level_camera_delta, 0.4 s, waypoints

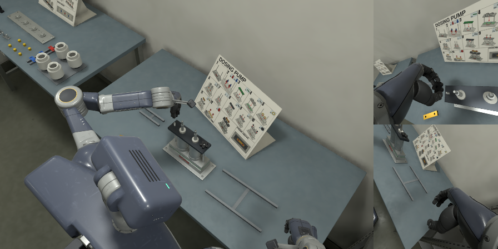R 319 1008 312, 0 100 0, 21 0 98, 43, tips 15 18 124, 23 76 125, 7 76 125, -10 40 66, -21 39 60. L -52 1000 828, 0 100 0, -21 0 -98, 23, tips 15 -28 124, 24 -66 125, 6 -65 125, -10 -43 56, -22 -41 51. Base. Camera 2123, 0 79 61, 100 0 0

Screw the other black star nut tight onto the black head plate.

R501500501500500500501t500500500i500500500m500500500r500500500l500500500 L496519494500500500485t500489497i499507498m500505498r500500500l501500500 B500500500
